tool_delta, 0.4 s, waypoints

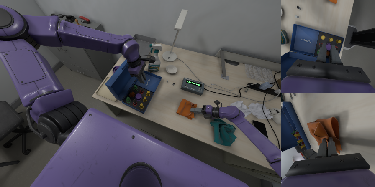R 382 666 212, -64 70 31, 63 71 -31, 8. L 13 455 333, 31 94 -13, -38 0 -93, 16. Base. Head 25 62. Camera 697, 0 88 47, 100 0 0

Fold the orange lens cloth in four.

R500502500501500500497 L500500500502500500500 B500500500 E499500
